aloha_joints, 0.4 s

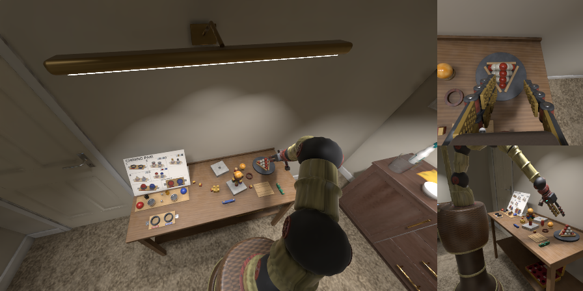R joints 39 16 57 68 66 14 -100, 641 -409 214, 56 -16 -82, -5 -99 16, 50. Torso joints 323. Camera 57 168 1057, 69 -17 -71, -24 -97 0
[0.678, 0.272, 0.994, 1.189, 1.151, 0.250, -1.743, 0.38, 0.323]

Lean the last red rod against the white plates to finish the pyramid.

[0.677, 0.280, 0.978, 1.200, 1.136, 0.249, -1.730, 0.56, 0.323]
